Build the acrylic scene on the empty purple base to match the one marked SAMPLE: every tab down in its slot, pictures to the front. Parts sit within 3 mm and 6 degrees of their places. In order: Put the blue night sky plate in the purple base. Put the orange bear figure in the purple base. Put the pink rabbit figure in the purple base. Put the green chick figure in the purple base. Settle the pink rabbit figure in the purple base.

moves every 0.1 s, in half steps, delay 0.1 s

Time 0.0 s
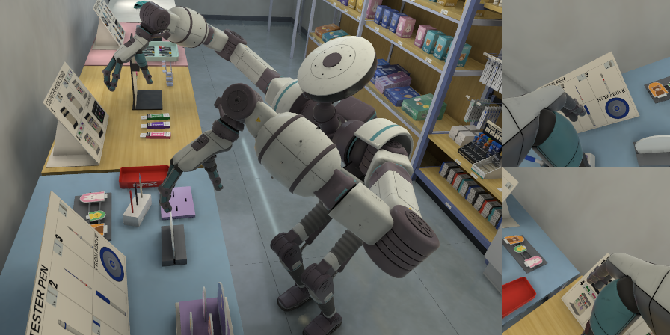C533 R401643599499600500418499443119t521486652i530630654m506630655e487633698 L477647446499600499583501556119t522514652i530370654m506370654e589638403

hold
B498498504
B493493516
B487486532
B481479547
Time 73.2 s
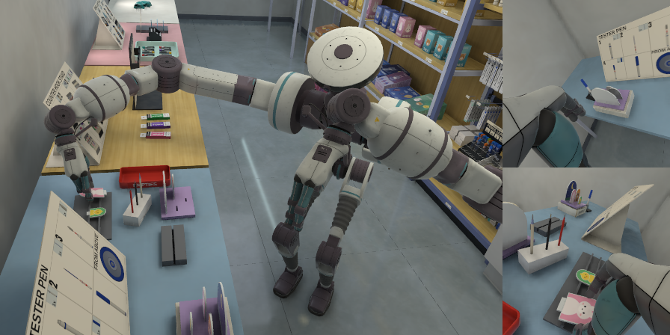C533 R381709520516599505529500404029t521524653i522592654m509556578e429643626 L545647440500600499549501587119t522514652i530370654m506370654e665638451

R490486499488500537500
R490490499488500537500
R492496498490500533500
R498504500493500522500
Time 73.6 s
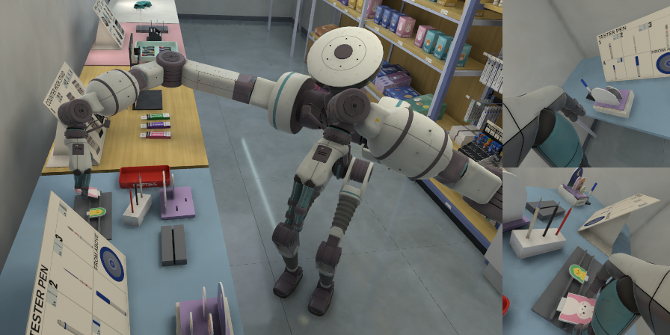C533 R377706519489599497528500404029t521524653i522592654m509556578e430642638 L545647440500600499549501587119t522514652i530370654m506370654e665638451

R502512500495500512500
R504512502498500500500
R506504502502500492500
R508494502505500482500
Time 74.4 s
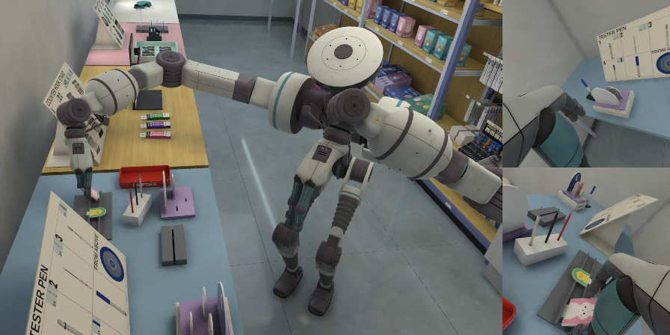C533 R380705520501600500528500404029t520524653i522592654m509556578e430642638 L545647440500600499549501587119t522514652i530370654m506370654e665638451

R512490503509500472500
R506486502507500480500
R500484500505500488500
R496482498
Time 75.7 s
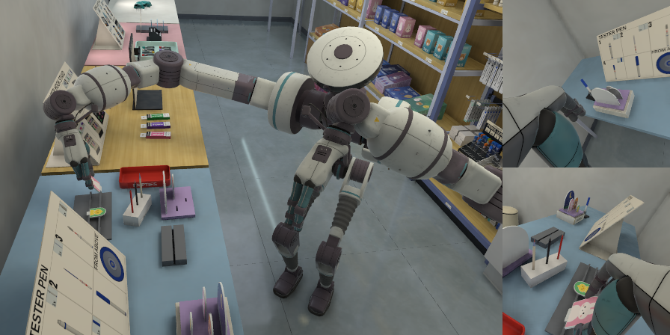C533 R383695521519598505528500404029t521525653i522591655m509556578e430639630 L545647440500600499549501587119t522514652i530370654m506370654e665638451

R544416500497502512500
R556420501497502512500
R566428499497500512500
R576440498495500510500
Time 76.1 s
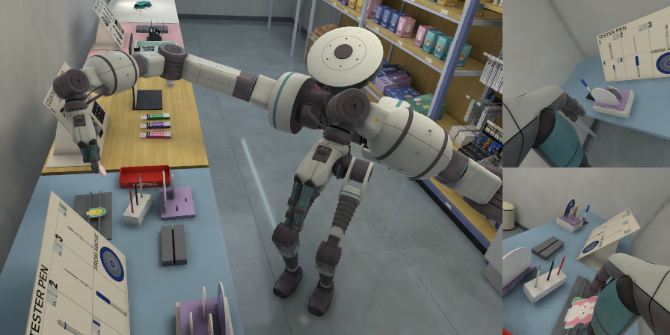C533 R392678521510599503527500404028t521525653i522592655m509556578e432634638 L545647440500600499549501587119t522514652i530370654m506370654e665638451

R584448496495500510500
R588458497497502512500
R592466495497500512500
R596478495495500510500
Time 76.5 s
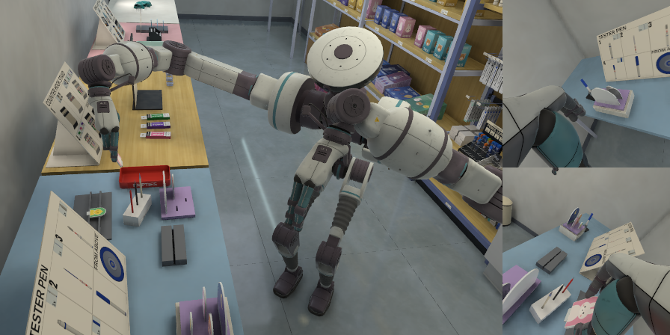C533 R408667520501600500527500404028t522525653i522592655m509556578e434634648 L545647440500600499549501587119t522514652i530370654m506370654e665638451

R598488495495500510500e503516526
R598500497497502510500
R598510495497502510500
R596520493495500512500
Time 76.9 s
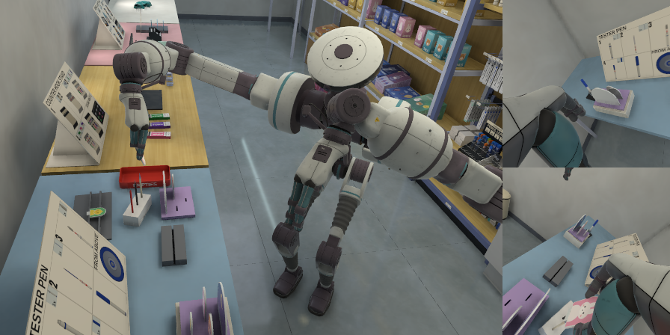C533 R429664518492600497526499403028t522525653i522592655m509556578e435636653 L545647440500600499549501587119t522514652i530370654m506370654e665638451

R592532493495500512500
R584548494497500510500
R574560492497500510500
R558572493495500510500
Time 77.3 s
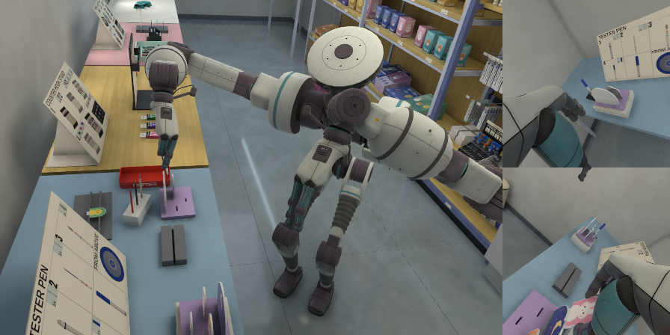C533 R448670517482598494525499403028t522525653i522592655m509556578e436636655 L545647440500600499549501587119t522514652i530370654m506370654e665638451

R542580494495500510500
R524580495497500510500
R510574493497500510500e496518494
R500560494e496520498
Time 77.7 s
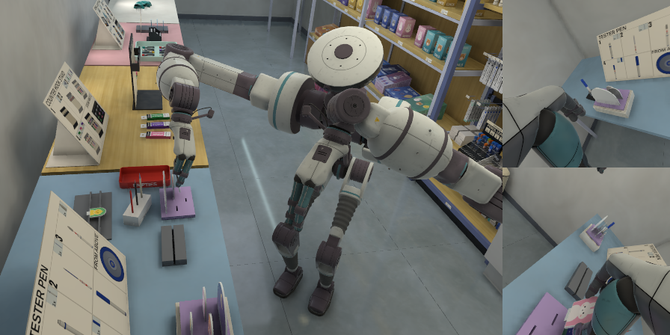C533 R457686515474596492525498403028t522525653i522592655m509556578e435638654 L545647440500600499549501587119t522514652i530370654m506370654e665638451

R496546496498500502500
R494528498498500502500
R496516500
hold
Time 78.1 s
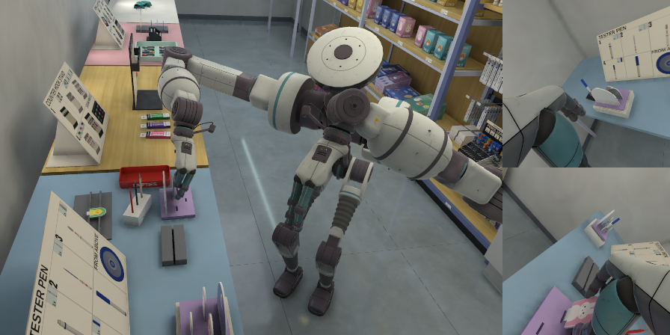C533 R456696514471595490525498403028t522525653i522592655m509556578e434641654 L545647440500600499549501587119t522514652i530370654m506370654e665638451

R500504500
hold
hold
R500502498496500504500
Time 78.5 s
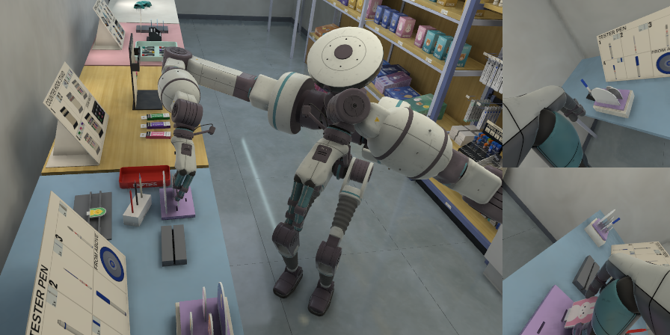C533 R456698514471595490525498403028t522525653i522592655m509556578e434642654 L545647440500600499549501587119t522514652i530370654m506370654e665638451

R502504498494502508500t500515497i502484497
R502510498494502508500
R500510496
R500510498498500502500
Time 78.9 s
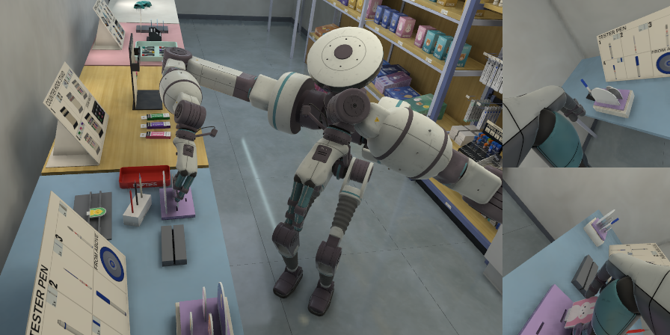C533 R456698514467594488524496403028t521525653i522592655m509556578e434642654 L545647440500600499549501587119t522514652i530370654m506370654e665638451

R500506500498500502500
R500504500
hold
hold
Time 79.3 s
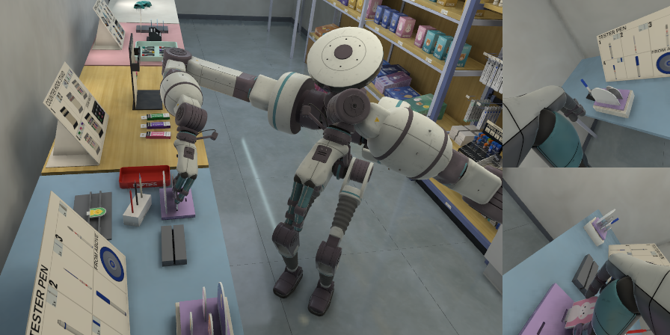C533 R456700513466593487524495403028t521525653i522592655m509556578e434643654 L545647440500600499549501587119t522514652i530370654m506370654e665638451

hold
R500502500
R500504500500502500500
R500506500
R500506500
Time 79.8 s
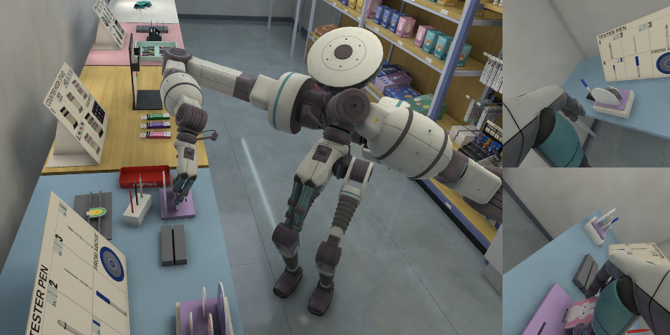C533 R456701513466593487523495403028t521525653i522592655m509556578e434643654 L545647440500600499549501587119t522514652i530370654m506370654e665638451

R502508500
R502508500
R500508500
R500508500
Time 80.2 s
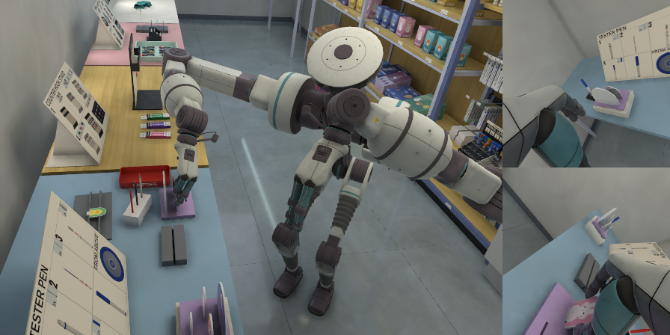C533 R456702513465593487523495403028t521525653i522592655m509556578e434643654 L545647440500600499549501587119t522514652i530370654m506370654e665638451

R500510500
R500510500
R500508500
R500506500
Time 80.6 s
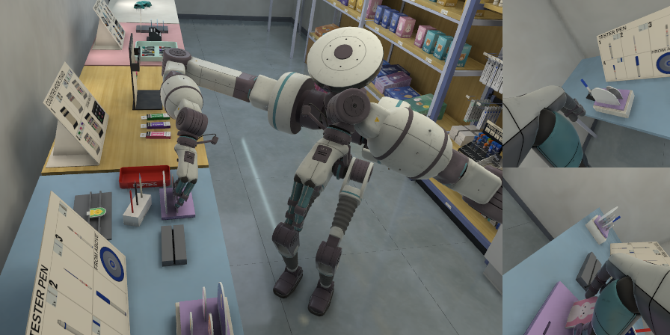C533 R456704513465593487523495403028t521525653i522591655m509556578e434643654 L545647440500600499549501587119t522514652i530370654m506370654e665638451

R500500500
hold
hold
Rt503515497
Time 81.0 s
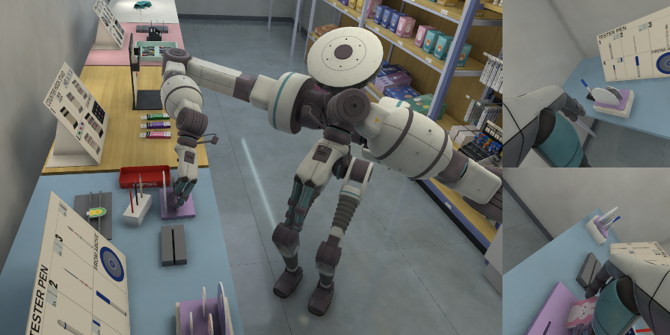C533 R456704513465593487523495403028t520525653i522591655m509556578e434643654 L545647440500600499549501587119t522514652i530370654m506370654e665638451

hold
hold
Rt501514498i502486498
Rt500506499i501494499
Rt499500500i500501500
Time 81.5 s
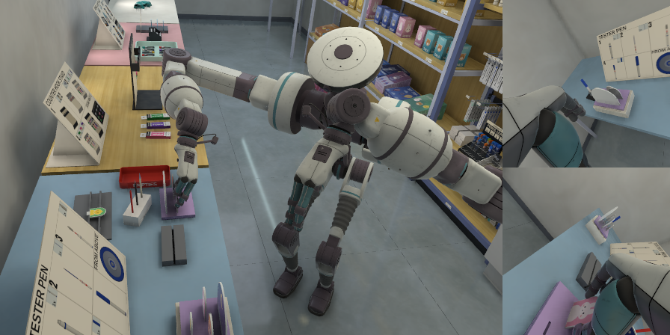C533 R456704513465593487523495403029t522524653i522591655m509556578e434643654 L545647440500600499549501587119t522514652i530370654m506370654e665638451

Rt500499500
hold
Rt501499500i500501500
Rt501498500i500502500
Rt500497500i500503500
Ri500502500
Rt500499500m500499506
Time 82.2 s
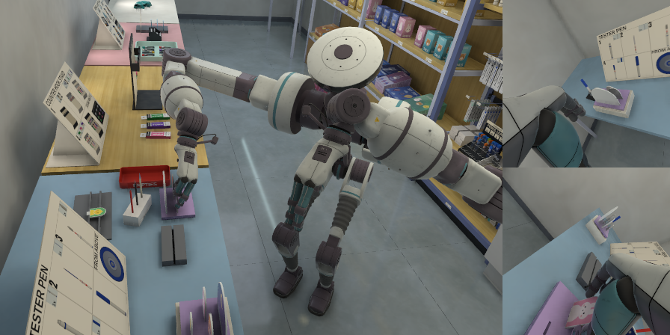C533 R456704513465593487523495403034t522521653i522595655m509556578e434643654 L545647440500600499549501587119t522514652i530370654m506370654e665638451

Rm500499507
Rm500501509
Rm500500508
R502494502m500500507
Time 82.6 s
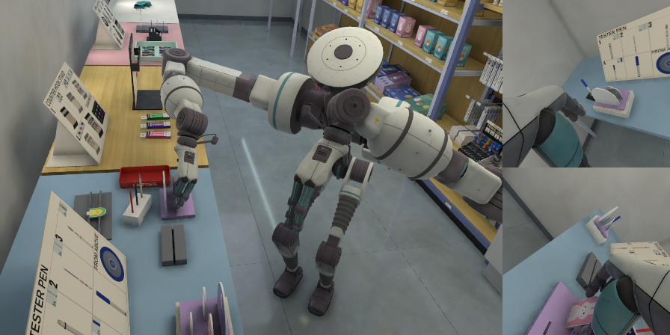C533 R456704513465593487523495403035t522520653i522596655m509555586e434643654 L545647440500600499549501587119t522514652i530370654m506370654e665638451

R506484502
R512466503500502498500m500500502
R516450503500504498500
R516442505498508500500
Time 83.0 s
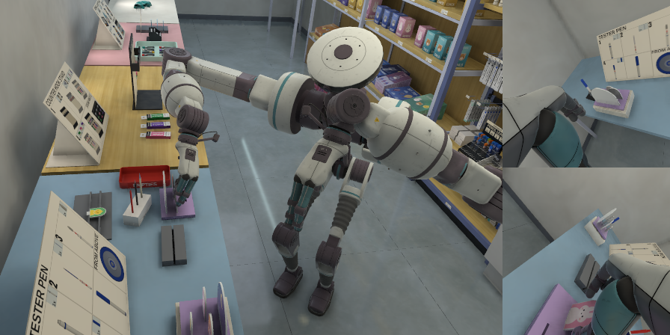C533 R457701513466593487523495403035t522520653i522596655m509555592e434642654 L545647440500600499549501587119t522514652i530370654m506370654e665638451

R514442503498514500500
R510456501498516498500
R506474500498514498500
R502490500498510500500
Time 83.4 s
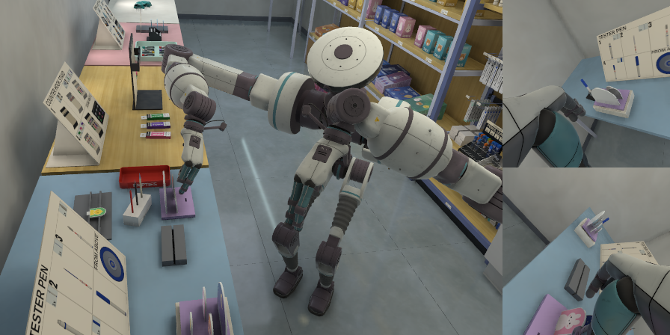C533 R460690514465593488516493401035t522520653i522596655m509555593e435639653 L545647440500600499549501587119t522514652i530370654m506370654e665638451

hold
hold
hold
R500500500
Rt499495501i499507501
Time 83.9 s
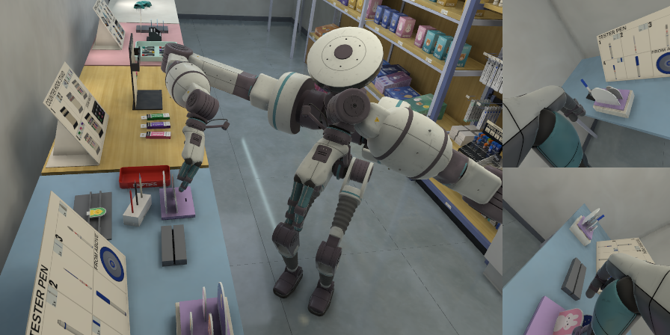C533 R461688514465593489510492401035t522520653i522596655m509555593e435638653 L545647440500600499549501587119t522514652i530370654m506370654e665638451

Rt499484502i499518501
Rt500474500i500523500
Rt501473498i501522498
Ri501516497
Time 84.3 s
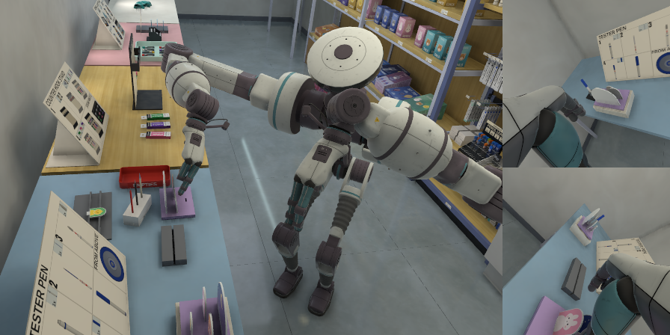C533 R461688514465593489510492401060t521504655i521614656m508555593e435638653 L545647440500600499549501587119t522514652i530370654m506370654e665638451

hold
hold
hold
R498494502500506500500t500507502i500498501
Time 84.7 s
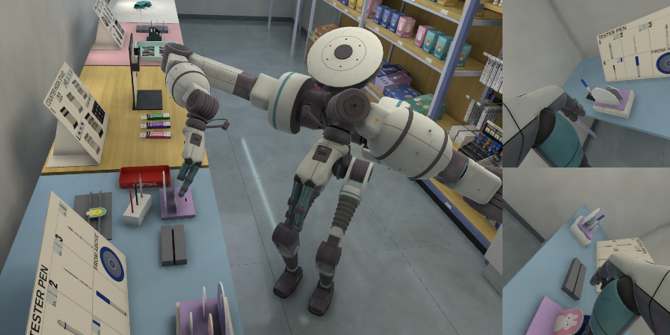C533 R461688514465593489510492401085t522486652i522629653m508555593e435638653 L545647440500600499549501587119t522514652i530370654m506370654e665638451

R498486502498512498500t500510502i500494502
R498474504496520498500t500513501i500491502
R494464506496528498500t500511500i500490501
R490460509494534498500t499509499i499490500
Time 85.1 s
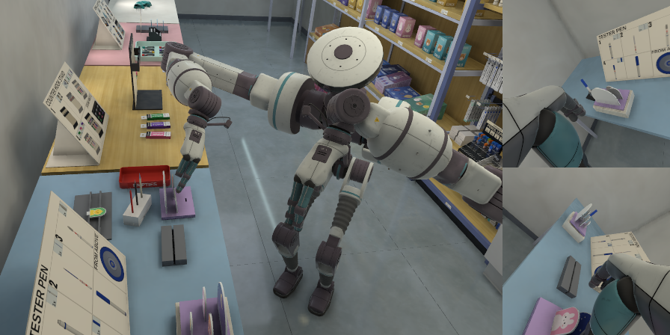C533 R460684515465593491499490400069t522499654i522621655m508555593e435636653 L545647440500600499549501587119t522514652i530370654m506370654e665638451

R487460511494536498500t499509499i500491499
R479462513494536498500t500509499i500490499e503484488
R475464513496536498500t500509496i500490498e501484488
R469468514496536498500t501510488i500490492
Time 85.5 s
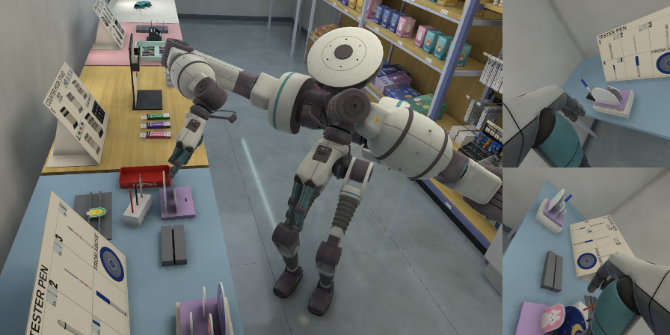C533 R456676518466594496473486405050t522510653i521608654m508555593e435632651 L545647440500600499549501587119t522514652i530370654m506370654e665638451

R465470512494536500500t502511482i501490487
R463474512494536500500i503491484
R461478512496536498500t501504492i501497492
R457482512496536498500i500500498
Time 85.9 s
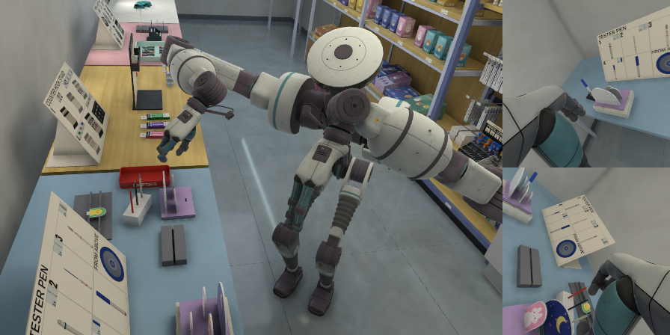C533 R450670520466594500452483414031t524523636i523594640m508555593e436630650 L545647440500600499549501587119t522514652i530370654m506370654e665638451

R454486510496536498500t501504498i500499503m500500499
R456490508494536500500t500500499i500499498m500500501
R456492506494536500500t500501502i501497499m500500499
R456494502496536498500t500506501i501492497m500500497
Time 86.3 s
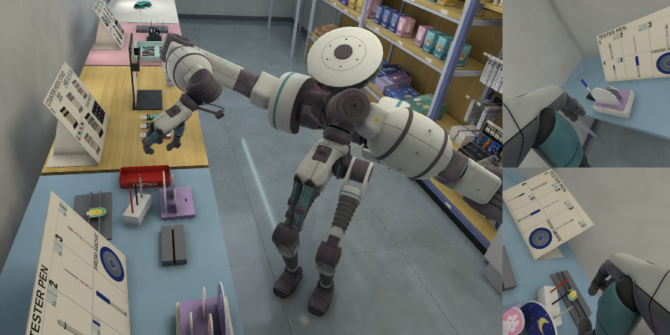C533 R440667523469595504428480433028t524525633i524593638m508555593e436627648 L545647440500600499549501587119t522514652i530370654m506370654e665638451

R454496500496536498500t501513498i502486496m500499496e499484472
R456500496496536500500t501511497i502489496m500500496
R456504494496536500500t500493500i499507500m500500503
R455504490494536498500
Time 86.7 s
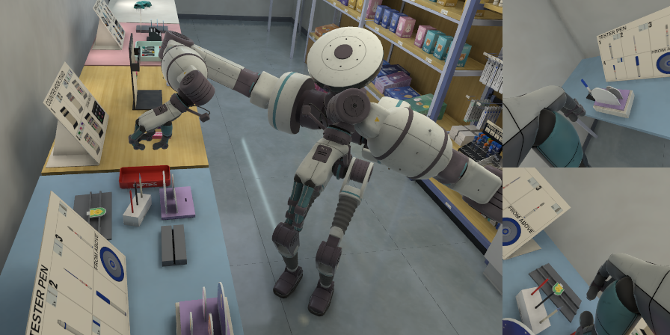C533 R432666524473596508415480452011t525536632i526580634m509554589e436623643 L545647440500600499549501587119t522514652i530370654m506370654e665638451

R457506488494536498500
R459508486496536498500
R461510482496536498500
R461512478494534500500
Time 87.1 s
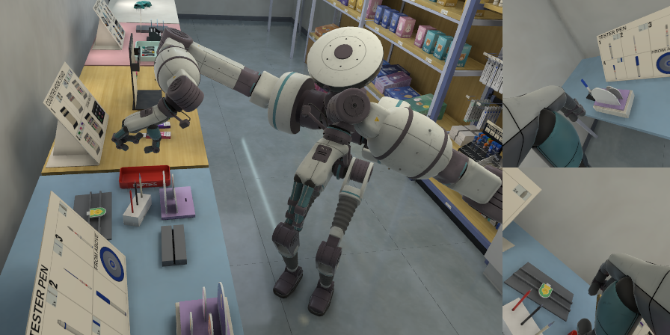C533 R423667522477597511405480477028t524525633i524591636m508554593e436618635 L545647440500600499549501587119t522514652i530370654m506370654e665638451

R461514476494534500500
R463516474494536498500
R465518474494536498500
R466520472494536498500e513470437
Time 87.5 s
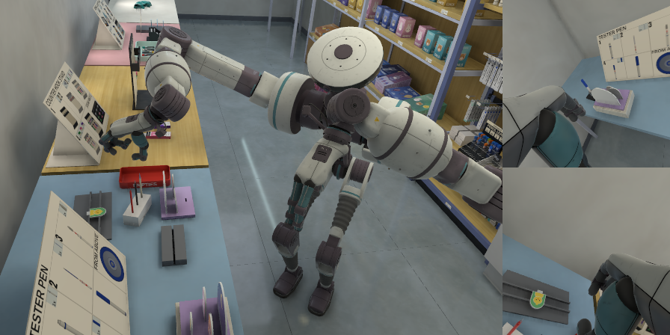C533 R414671516483598512402482507028t524525634i524591636m508554593e436615624 L545647440500600499549501587119t522514652i530370654m506370654e665638451

R466520472496534498500e519460435
R468520472496534500500e521464433
R470524472494536500500e515482435
R471526474494536498500
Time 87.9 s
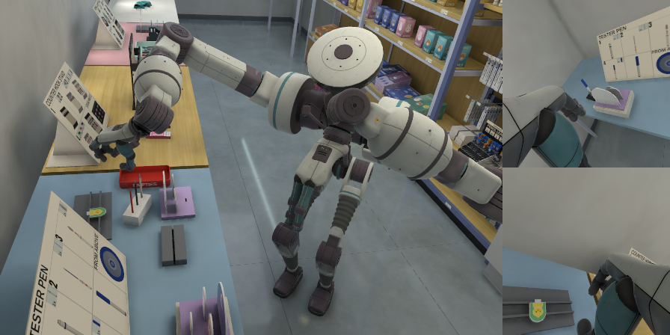C533 R407676510487598512407484533028t524525634i524591636m508554593e439608610 L545647440500600499549501587119t522514652i530370654m506370654e665638451

R469528474494536498500
R471530477494534498500
R475532479494534498500
R477532483494536498500
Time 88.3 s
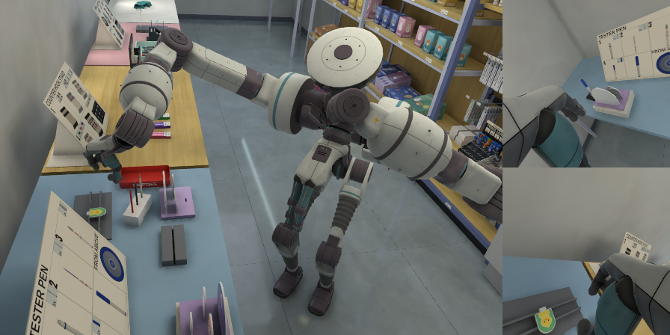C533 R401682505492599510419488557028t524525634i524591636m508554593e441609597 L545647440500600499549501587119t522514652i530370654m506370654e665638451

R479534485494536498500
R479536489494534498500
R480538493494534498500
R482540495494536498500
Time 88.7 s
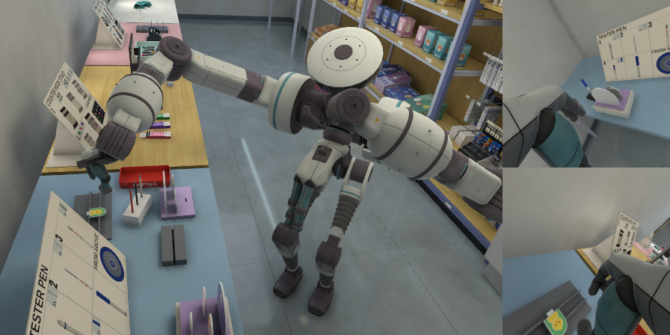C533 R397689502496600507436492577028t524525634i524591636m508554593e441614587 L545647440500600499549501587119t522514652i530370654m506370654e665638451

R486540497494536498500
R488540499494534498500
R490540501494530498500
R494538500496524498500
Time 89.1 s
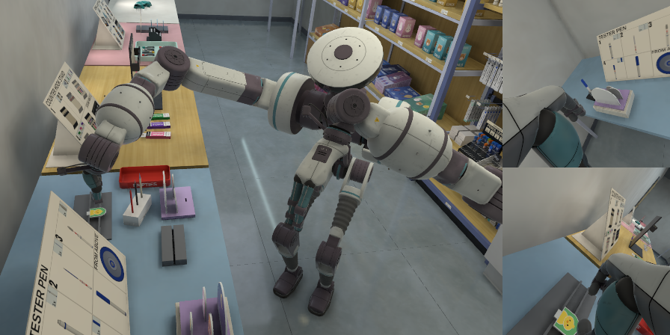C533 R394698501499600503458497591028t524525634i524591636m508554593e441620581 L545647440500600499549501587119t522514652i530370654m506370654e665638451

R496534500498518498500
R498526500498510500500
R500516500498504500500
R500506500500502500500
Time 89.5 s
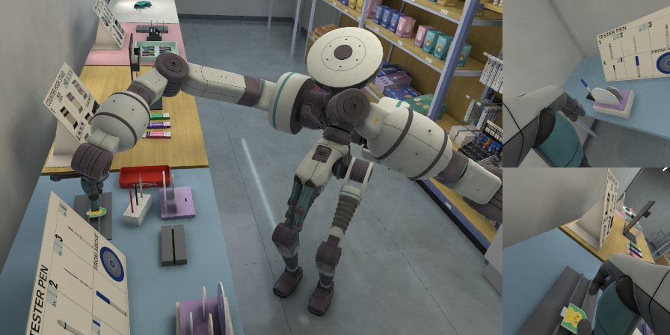C533 R393704501500600501469499595028t524525634i524591636m508554593e440625578 L545647440500600499549501587119t522514652i530370654m506370654e665638451

hold
hold
hold
R500504498
R502510498
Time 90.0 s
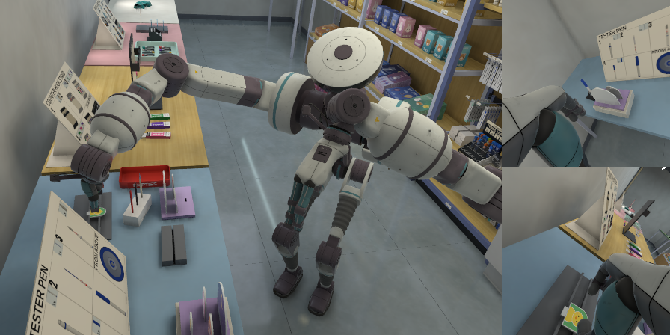C533 R393705501500600501469499595028t524525634i524591636m508554593e440626577 L545647440500600499549501587119t522514652i530370654m506370654e665638451

R502512498
R502512496e498510500
R502510496e498510498
R500512498e498510496
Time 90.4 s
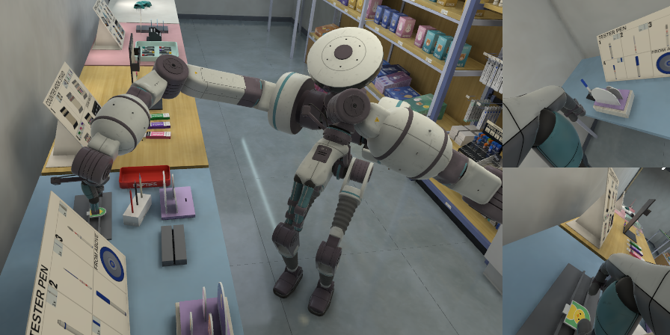C533 R393707501500600501469499595028t524525634i524591636m508554593e440627577 L545647440500600499549501587119t522514652i530370654m506370654e665638451

R500512498
R502512498
R502510496
R502510496500498500500
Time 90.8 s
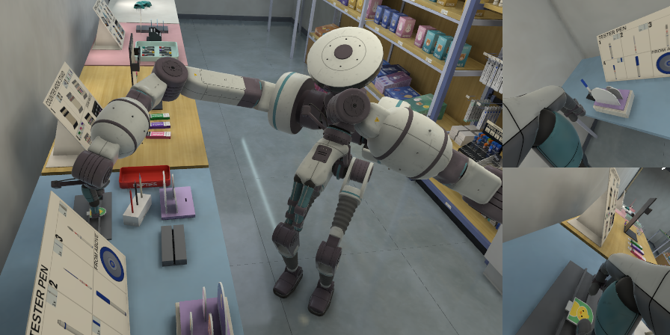C533 R393709500500600501469499595028t524525634i524591636m508554593e440629576 L545647440500600499549501587119t522514652i530370654m506370654e665638451

R502512498
R500512500
R500512500
R500512500
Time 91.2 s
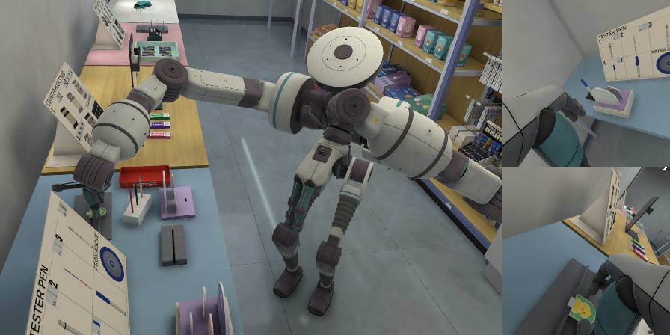C533 R394711500500600501468499595028t524525634i524591636m508554593e440629575 L545647440500600499549501587119t522514652i530370654m506370654e665638451

R500512500
R500510500
R500510500
R500510500
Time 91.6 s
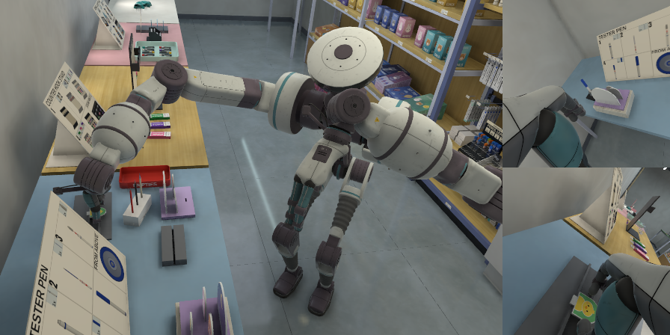C533 R393714500500600501469499595028t524525634i524591636m508554593e439630575 L545647440500600499549501587119t522514652i530370654m506370654e665638451

R500510500
R500510500
R500510500
R500498500
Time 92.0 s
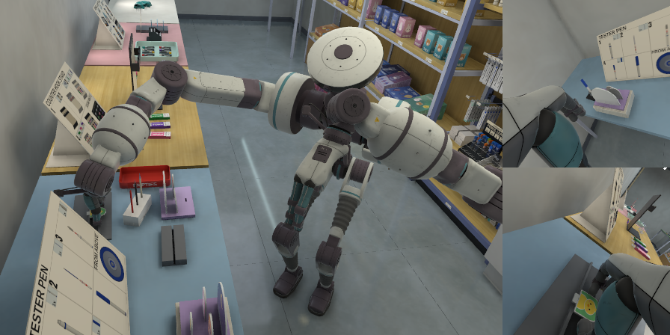C533 R394716500500600501469499595028t524525633i524591636m508554593e439631575 L545647440500600499549501587119t522514652i530370654m506370654e665638451

R500498500
Rt500499500i500501499
hold
hold
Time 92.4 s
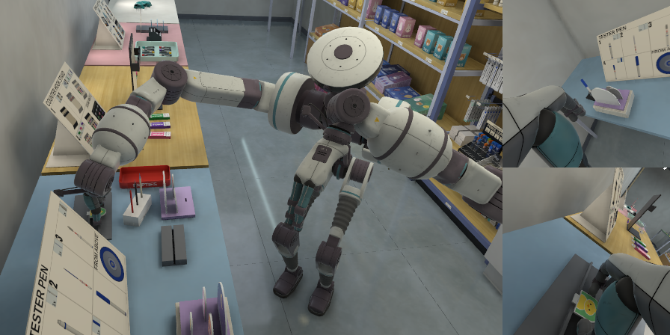C533 R394716500500600501469499595029t524524633i524592635m508554593e439631575 L545647440500600499549501587119t522514652i530370654m506370654e665638451

hold
Rt500503500i500497500
Rt500506500i501494500
Rt500509500i501491500
Rt500511500i501490501
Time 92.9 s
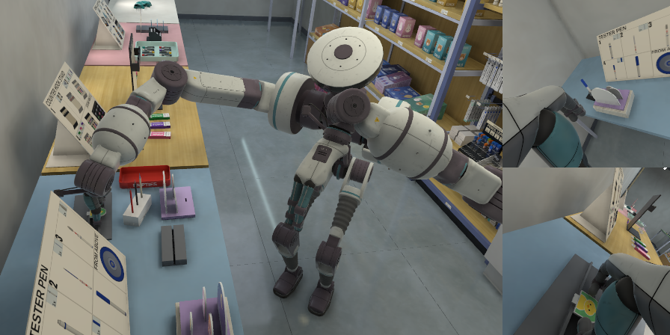C533 R394716500500600501469499595023t524528633i525588635m508554593e439631575 L545647440500600499549501587119t522514652i530370654m506370654e665638451

Rt500499500i499500500
Rt500500498i500498498m500500498
R500506500t501502497i501497497m500499496
Rt500502499i500498499
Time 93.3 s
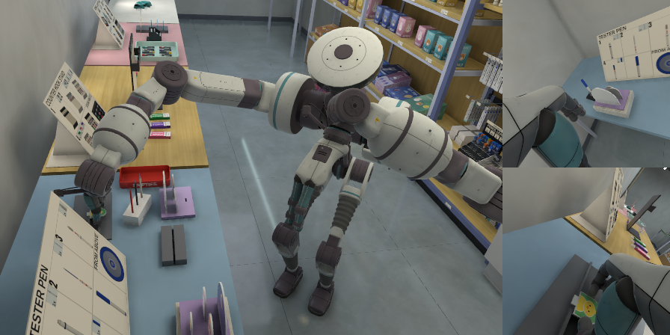C533 R394716499500600501469499595022t524528633i525587635m509554592e439631575 L545647440500600499549501587119t522514652i530370654m506370654e665638451

Rt500504499i500496499m500500496
Rm500500496
R500504500i501495499m500500496
Rm500500496
